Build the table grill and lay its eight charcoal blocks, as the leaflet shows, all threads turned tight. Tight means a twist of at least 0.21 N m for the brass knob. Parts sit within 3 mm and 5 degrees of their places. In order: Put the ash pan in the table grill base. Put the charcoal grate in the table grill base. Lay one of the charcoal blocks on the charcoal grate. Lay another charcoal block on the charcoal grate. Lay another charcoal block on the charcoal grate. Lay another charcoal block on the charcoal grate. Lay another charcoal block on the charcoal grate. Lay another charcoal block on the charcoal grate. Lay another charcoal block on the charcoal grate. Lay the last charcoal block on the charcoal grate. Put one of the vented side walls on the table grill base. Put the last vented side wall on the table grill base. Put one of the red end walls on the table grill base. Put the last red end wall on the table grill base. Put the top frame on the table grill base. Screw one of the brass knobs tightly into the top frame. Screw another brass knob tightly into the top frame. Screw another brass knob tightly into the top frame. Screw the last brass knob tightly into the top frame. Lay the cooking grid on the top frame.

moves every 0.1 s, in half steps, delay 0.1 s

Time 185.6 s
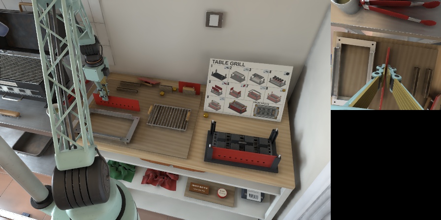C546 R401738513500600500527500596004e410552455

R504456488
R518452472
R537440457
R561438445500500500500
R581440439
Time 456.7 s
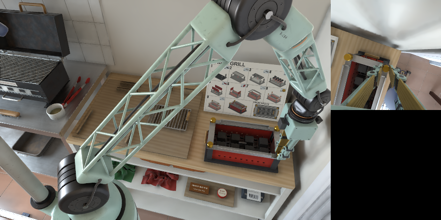C546 R611726400499600500485500401026e538552377

R504500500500582500500
R502500500500582500500
R502500498500582500500
R502500498500582500500
R502500498498582500500
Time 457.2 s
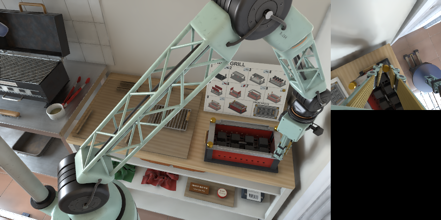C546 R611726401500600501420500440026e538552376

R502500498498582500500
R502500498500582500500
R502500498500582500500
R502500498500582500500
R502500498500582500500
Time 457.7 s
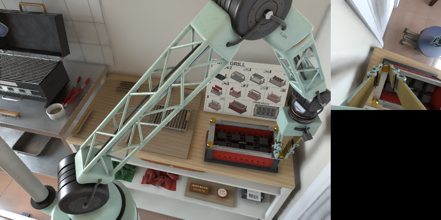C546 R612726401500600500401500513026e538552377

R500500498500584500500
R500500498500582500500
R500500498500570500500
R500500498500550500510
R500500498500528500500
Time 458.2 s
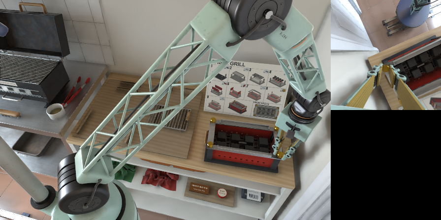C546 R612726401500600501436500577026e538552376

hold
hold
hold
R500500502498478500500
R500500500498446500500
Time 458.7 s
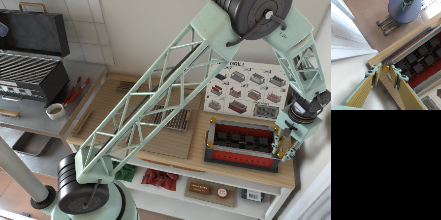C546 R612726400500600501446500584036e538552376

R500500500500424500500
R500500500500416500500
R500500502500416500500
R500500502500418500500
R500500498500418500500
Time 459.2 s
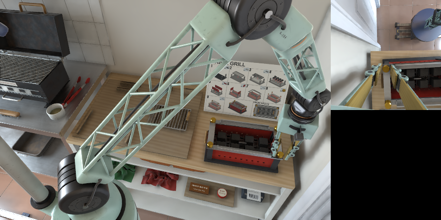C546 R612726401500600500406500534036e538552377

R500500500500418500500
R500500500500418500500
R500500500500418500500
R500500500500416500500
R500500500500416500500
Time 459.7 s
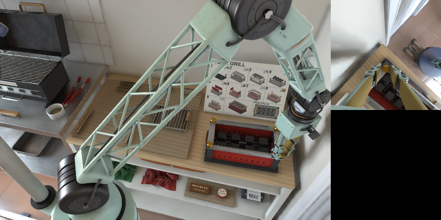C546 R612726400500600500409500459036e538552377

R502500500500418500500
R502500500500418500500
R500500500500418500500
R498500500500418500500
R500500500500418500500
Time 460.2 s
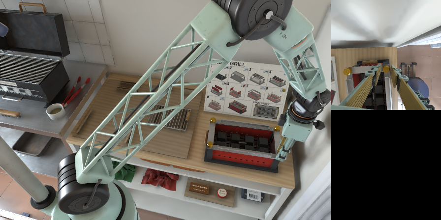C546 R612726400500600500465500406036e538552376

R500500500500418500500
R500500500500418500500
R500500500500418500500
R500500500500418500500
R500500500500418500500
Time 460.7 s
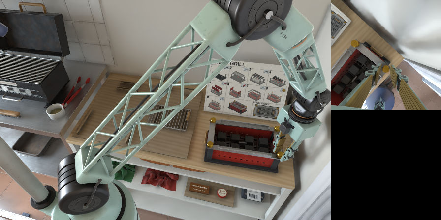C546 R612726400500600500540500408036e539552376

R500500500500418500500
R500500500500416500500
R500500500500418500500
R500500500500418500500
R500500500500418500500
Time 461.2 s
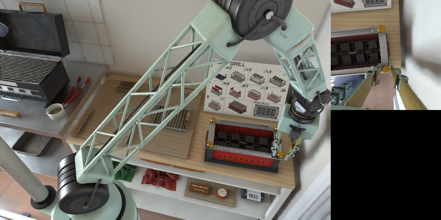C546 R612726400500600500593501462036e539553377

R500500500500418498500
R498498500500418498500
R498498500500418500500
R502500500500418500500
R502502500500418500500
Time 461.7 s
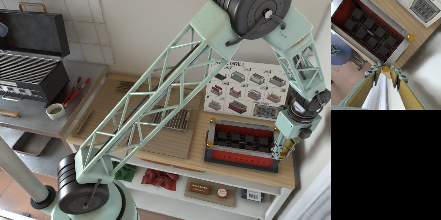C546 R611726400500600500593500538036e538552377

R500500500500418500500
R500500500500418500500
R500500500500418500500
R500500500500416500500
R500498500500424500500
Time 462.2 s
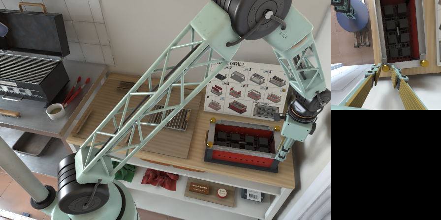C546 R612726400500600500540500592036e538552377

R500500500500444500500
R500500500500464500500
hold
R500500500500496500500
R500500500500500500464
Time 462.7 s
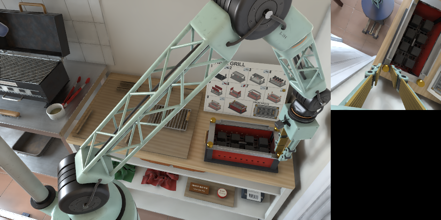C546 R612726400500600500495500600036e538552377

hold
hold
hold
hold
hold
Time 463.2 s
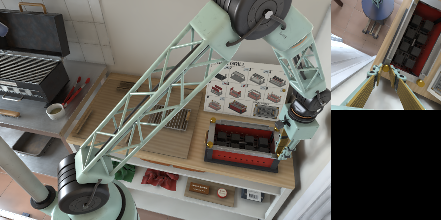C546 R612726400500600500495500600027e538552377

R500500500500534500500
R500500500500570500500
R500500500500582500500
R500500500500582500500
R500500500500582500500
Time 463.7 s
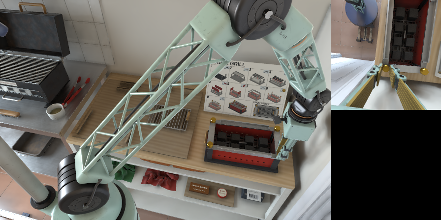C546 R612726400500600500535500594027e538552377

R500500500500584500500
R500500500500582500500
R500500500500582500500
R500500502500582500500
R500500502500582500500
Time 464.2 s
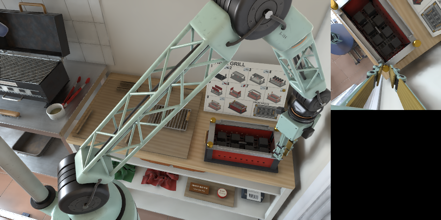C546 R612726400500600500590500543027e538552377

R502500502500582500500
R502500500502584500500
R502500500502584500500
R502500502500582500500
R502500502500582500500
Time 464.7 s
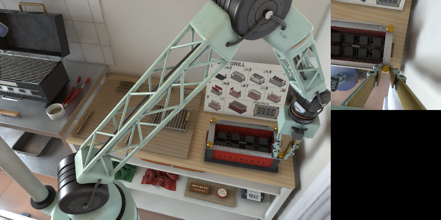C546 R611726400500600501594500467027e538552376

R502500502500582500500
R502500500502582500500
R502500500500582500500
R502500500500582500500
R502500500500584500500
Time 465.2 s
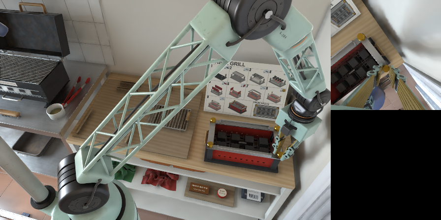C546 R611726400500600500545500411027e538552377

R502500500500582500500
R502500500500582500500
R502500500500582500500
R502500500500582498500
R502500500500582498500
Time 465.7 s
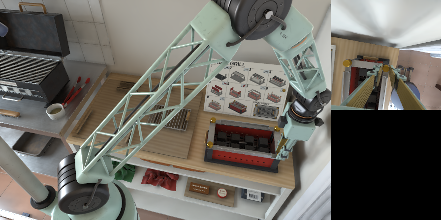C546 R611726400499600500470500405027e538552377

R502500500500584500500
R502500498500584500500
R502500498500582500500
R502500498500582500500
R502500498500582500500
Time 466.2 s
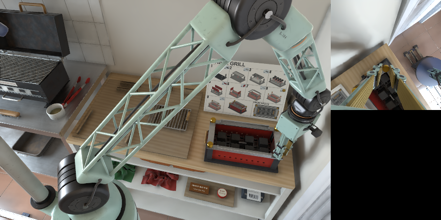C546 R611726401500600500412500453027e538552377

R502500498500582500500
R502500498500584500500
R502500498500584500500
R502500498498582500500
R502500498498582500500
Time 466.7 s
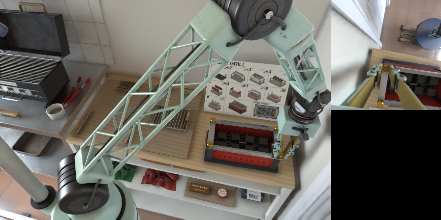C546 R612726401500600501404500529027e538552376

R500500498500582500500
R500500498502568500500
R500500498500548500510
R500500498498528500508
hold
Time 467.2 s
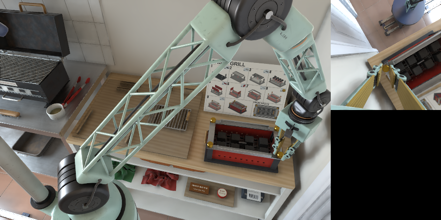C546 R612726400500600501442499581028e538552376

R500500500500502500500
hold
R500500500500478500500
R500500500500444500500
R500500500500422500500
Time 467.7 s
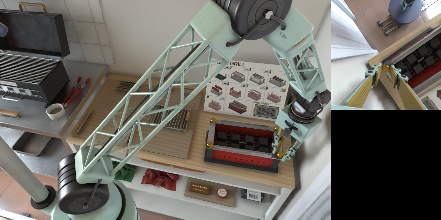C546 R612726400500600500441500581035e538552376

R500500500500418500500
R500500500500418500500
R500500500500416500500
R500500500500416500500
R500500500500418500500
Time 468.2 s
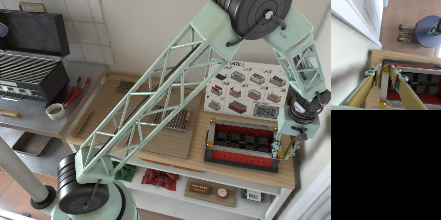C546 R612726400500600500402500519035e538552376

R500500500500418500500
R500500500500418500500
R500500500500418500500
R500500500500418500500
R500500500500416500500
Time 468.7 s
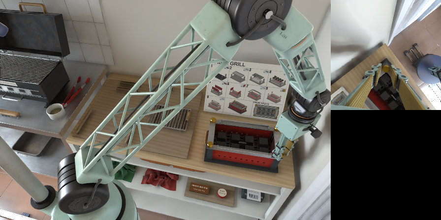C546 R612726400500600500417500445035e538552376

R500500500500418500500
R500500500500418500500
R500500500500418500500
R500500500500418500500
R500500500500418500500
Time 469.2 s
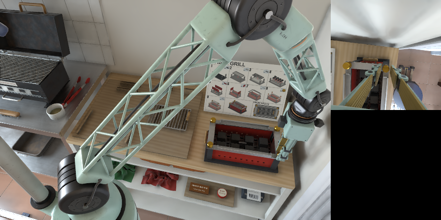C546 R612726400500600500479500402035e538552377

R500500500500418500500
R500500500500418500500
R500500500500418500500
R500500500500418500500
R500500500500418500500
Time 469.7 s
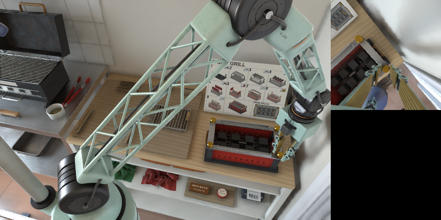C546 R612726400500600500553500415035e539552377

R500500500500418500500
R500500500500418500500
R500500500500418500500
R500500500500418500500
R500500500500418500500
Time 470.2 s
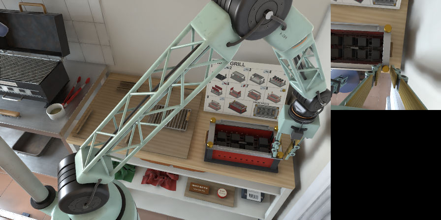C546 R612726400500600500597500477035e539552377

R500500500500418500500
R500498500500418500500
R500498500502416500500
R500500500502418500500
R500502500500418500500
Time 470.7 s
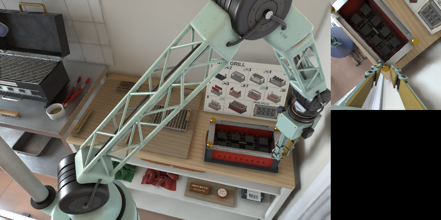C546 R612726400500600500586500552035e538552377

R500500500500418500500
R500498500500418500500
R500500498500418498500
R500500500500424498500
R500500500500442500500
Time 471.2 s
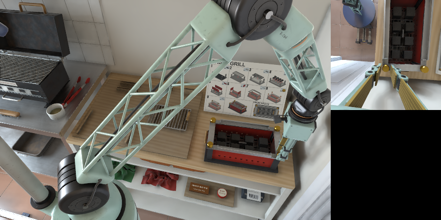C546 R612726400500600500525500597035e538552377

R500500500500464500500
R500502500500484500500
hold
hold
R500500500500500500465
hold
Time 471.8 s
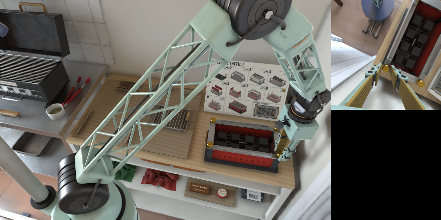C546 R612726400500600500495500600035e538552377

hold
hold
hold
hold
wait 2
R500500500500534500500
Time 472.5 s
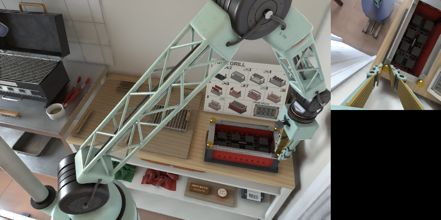C546 R612726400500600500495500600027e538552377

R500500500500570500500
R500500500500584500500
R500500500500582500500
R500500500500582500500
R500500500500582500500
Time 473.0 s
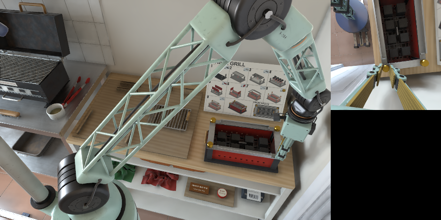C546 R612726400500600500555500583027e538552377

R502500500500582500500
R502500500500582500500
R502500500500584500500
R502500500500584500500
R502500500500582500500
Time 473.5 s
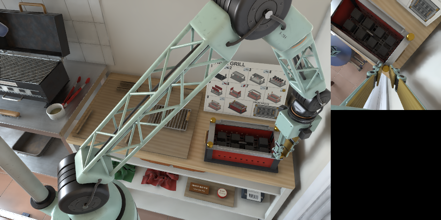C546 R612726400500600500598500521027e538552377

R502500500500582500500
R502500500500582500500
R502500500500582500500
R502500500500582500500
R502500500500582500500
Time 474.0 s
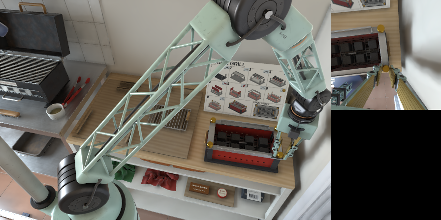C546 R611726400500600500585500447027e538552377

R502500500500582500500
R502498500500582500500
R502500500500584500500
R502500500500584500500
R502500500500582500500
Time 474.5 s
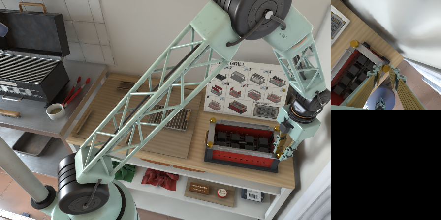C546 R611726400500600500523500403027e538552377

R502500500500582500500
R502500500500582500500
R502500500500582500500
R502500500500582500500
R502500500500584500500
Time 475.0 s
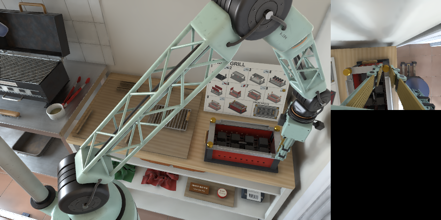C546 R611726400499600500449500414027e539553377

R502500500500584500500
R502500500500582500500
R502500500500582500500
R502500500500582500500
R502500500500582500500
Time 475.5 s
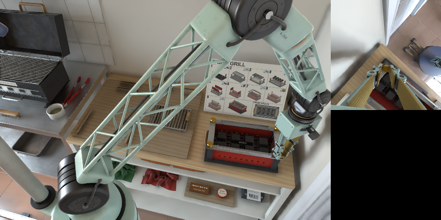C546 R612727400500600500403500475027e539552376

R502500498500582500500
R502500500500582500500
R502500500500582500500
R502500500500584500500
R502500500500582500500
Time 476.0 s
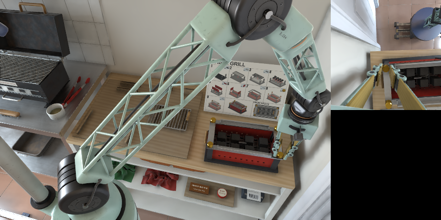C546 R612727400500600500413500549027e538552377

R502500500500570500500
R502498500500550500510
R500498500500528500508
hold
hold
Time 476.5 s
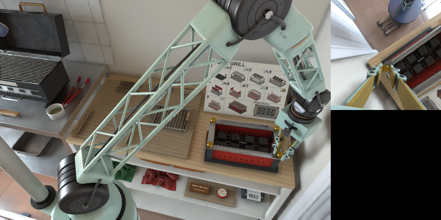C546 R612727400500600500446500584027e538552377

hold
hold
hold
R500502500500480500500
R500502500500448500500
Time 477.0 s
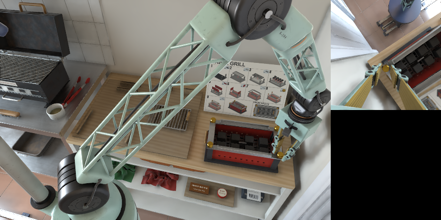C546 R612726400500600500444500583035e538552377

R500500500500424500500
R500500500500418500500
R500500500500420500500
R500500500500420500500
R500500498500418500500
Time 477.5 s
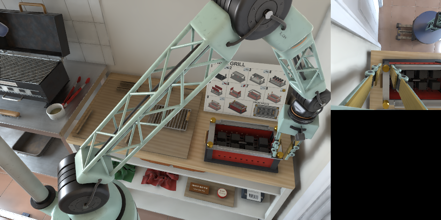C546 R612727401500600500404500528035e538552377

R500500500500420500500
R500500500500420500500
R500500500500420500500
R500500500500420500500
R500500500500420500500
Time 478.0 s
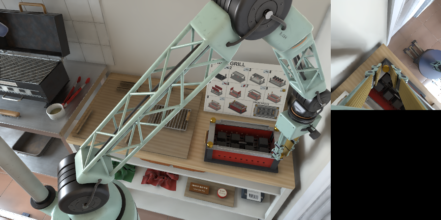C546 R612726400500600500411500454035e538552376

R500500500500420500500
R500498500500420500500
R500500500500420500500
R500500500500420500500
R500500500500420500500
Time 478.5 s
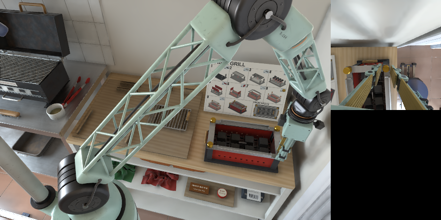C546 R612726400500600500467500406035e538552376

R500500500500420500500
R500500500500418500500
R500500500500418500500
R500500500500420500500
R500500500500420500500
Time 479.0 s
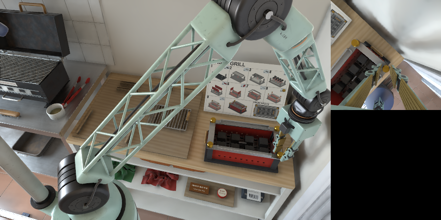C546 R612726400500600500541500409035e539552377

R500500500500420500500
R500500500500420500500
R500500500500420500500
R500500500500420500500
R500500500500420500500
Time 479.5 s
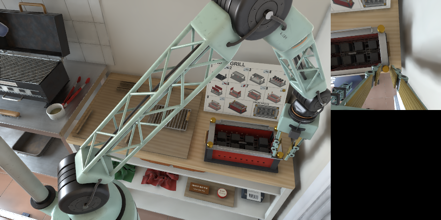C546 R612726400499600500592500461035e539553377

R500500500500420500500
R500500500500420500500
R500500500502418500500
R500498500502420500500
R500500498500420500500
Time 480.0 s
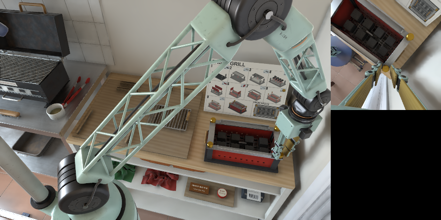C546 R612726401499600500594500535035e539553377

R500500500500420498500
R500500500500420498500
R500498500500436500500
R500500500500456500500
R500502500500476500500
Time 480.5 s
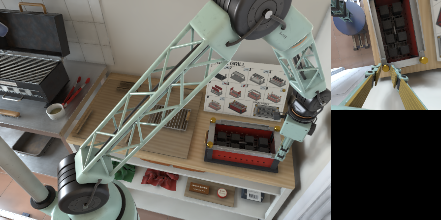C546 R612726400500600500551500586035e538552377

R500500500
hold
R500500500500502500486
hold
R500500500
hold
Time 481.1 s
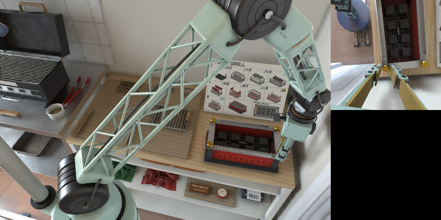C546 R612726400500600500546500589035e538552377

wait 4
R500500500500500500492
hold
hold
R500500500500534500500
R500500500500568500500
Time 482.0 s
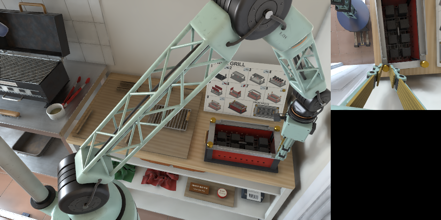C546 R612726400500600500546500589026e538552377

R500500500500580500500
R500500500500580500500
R500500500500580500500
R500500502500582500500
R500500502500582500500
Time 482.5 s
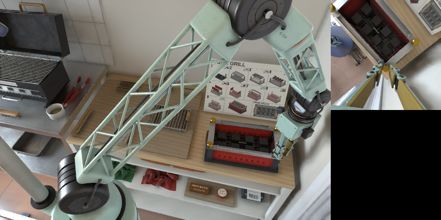C546 R612726400500600500592500539026e538552377

R500500502500580500500
R502500500500580500500
R502500500502580500500
R502500500502582500500
R502500502500582500500
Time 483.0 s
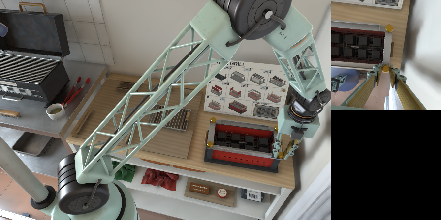C546 R611726400500600500594500465026e538552377

R502500502498580500500
R502500502500580500500
R502500500502582500500
R502500500502582500500
R502500500500580500500
